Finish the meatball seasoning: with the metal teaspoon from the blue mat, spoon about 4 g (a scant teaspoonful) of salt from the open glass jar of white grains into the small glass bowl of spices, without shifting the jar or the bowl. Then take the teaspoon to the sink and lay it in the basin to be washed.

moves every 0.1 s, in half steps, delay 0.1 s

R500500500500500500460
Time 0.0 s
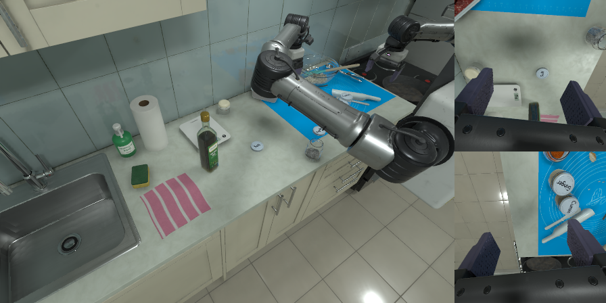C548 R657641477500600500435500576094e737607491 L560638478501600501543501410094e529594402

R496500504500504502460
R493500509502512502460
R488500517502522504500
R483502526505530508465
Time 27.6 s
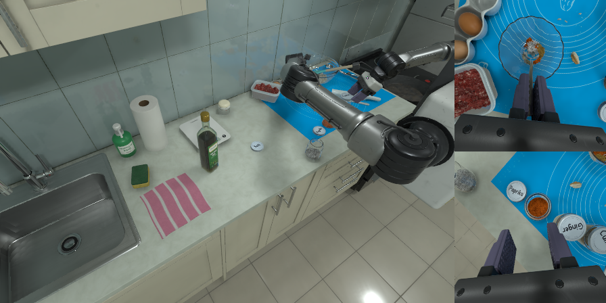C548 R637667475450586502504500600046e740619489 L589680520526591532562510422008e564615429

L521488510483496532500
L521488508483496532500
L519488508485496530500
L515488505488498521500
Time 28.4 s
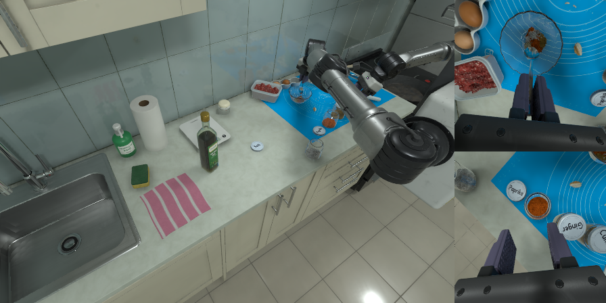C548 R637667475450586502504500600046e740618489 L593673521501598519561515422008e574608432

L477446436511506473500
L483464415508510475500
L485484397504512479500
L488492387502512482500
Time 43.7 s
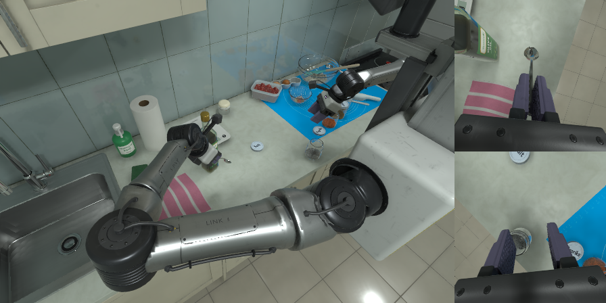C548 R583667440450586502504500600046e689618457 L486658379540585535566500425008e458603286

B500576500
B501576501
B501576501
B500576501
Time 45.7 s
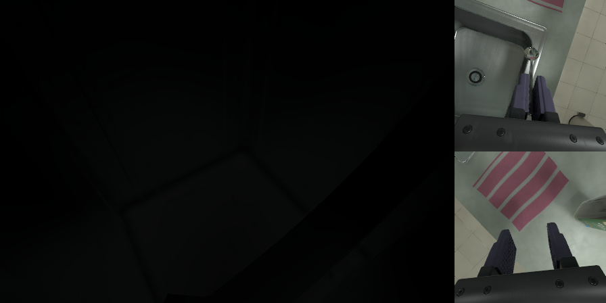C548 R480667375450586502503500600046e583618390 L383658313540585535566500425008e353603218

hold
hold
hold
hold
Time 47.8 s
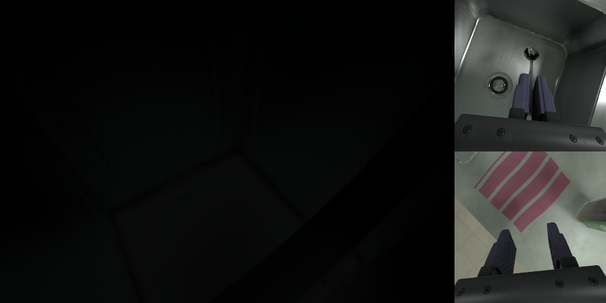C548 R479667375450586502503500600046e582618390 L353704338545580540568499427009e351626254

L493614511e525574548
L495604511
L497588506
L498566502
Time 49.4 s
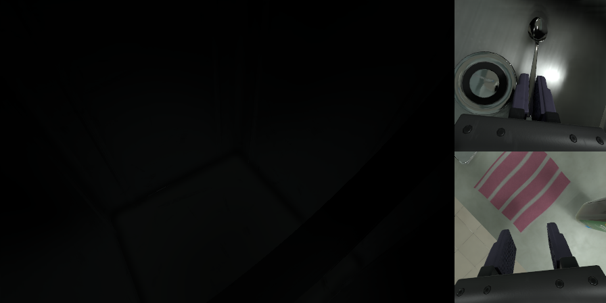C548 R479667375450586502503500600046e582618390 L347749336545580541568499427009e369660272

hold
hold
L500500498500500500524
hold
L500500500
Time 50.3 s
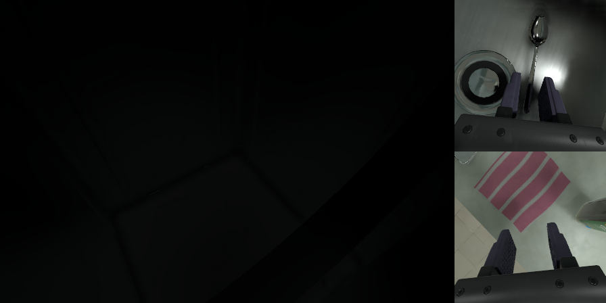C548 R479667375450586502503500600046e582618390 L347750336545580541568499427033e369660272

hold
L500492500
L500478500
L498458500
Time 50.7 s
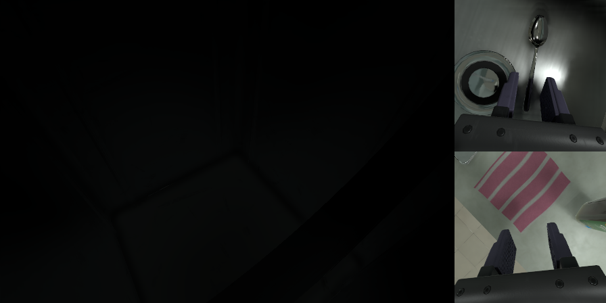C548 R479667375450586502503500600046e582618390 L347749336545580541568499427033e368660271

L498438500
L500422498
L502410496e453420457
L503402494
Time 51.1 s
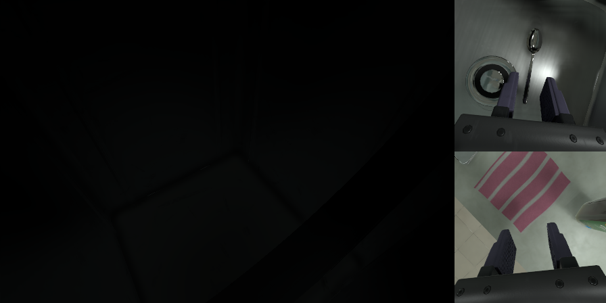C548 R479667375450586502503500600046e582618390 L347735336544580541569499427033e358645261

L505398491
L507396489
L507396487
L508396483
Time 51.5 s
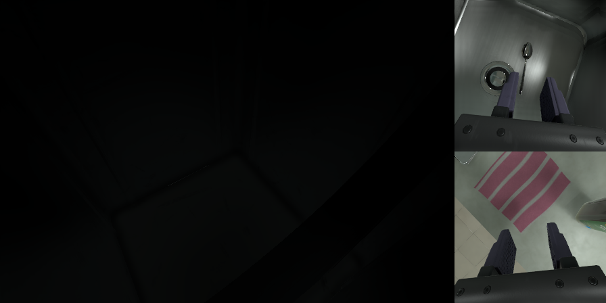C548 R479667375450586502503500600046e582618390 L348717334544580541569499427033e352633253

L511400475e486430445
L514404464498500500500e490438439
L516406456e495444430
L514420458
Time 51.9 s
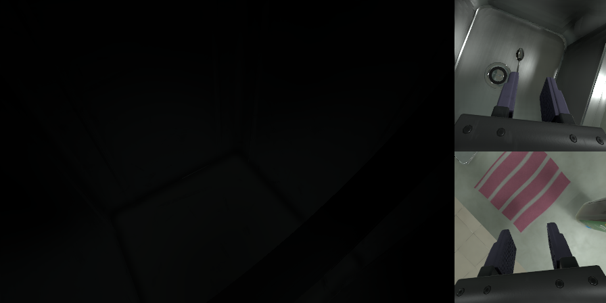C548 R479667375450586502503500600046e582618390 L350693328544580541569499428033e349616238

L511440467
L508466481
L503484492
hold
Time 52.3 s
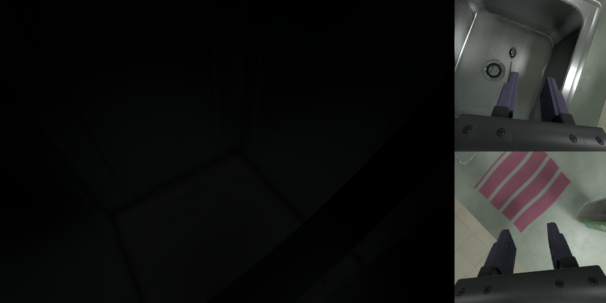C548 R479667375450586502503500600046e582618390 L353682322544580540569499428033e350612230

hold
hold
hold
hold
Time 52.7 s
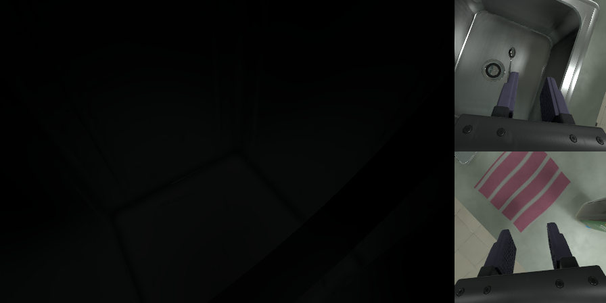C548 R479667375450586502503500600046e582618390 L353682322544580540569499427033e350612230

hold
hold
hold
hold
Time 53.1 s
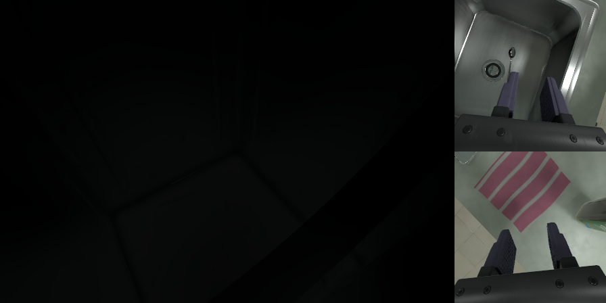C548 R479667375450586502503500600046e582618390 L353682322544580540569499427033e350612230

done
